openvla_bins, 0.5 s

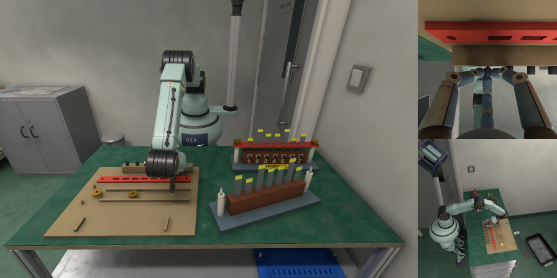R -124 85 757, -1 7 100, -87 -50 3, 9, tips 0 -14 145, 11 8 146, -8 4 144. Base. Camera 493, 0 -88 -47

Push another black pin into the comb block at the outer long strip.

128 104 115 128 128 128 0 128 129 128 128 127 128 128 128 128 128 128 128
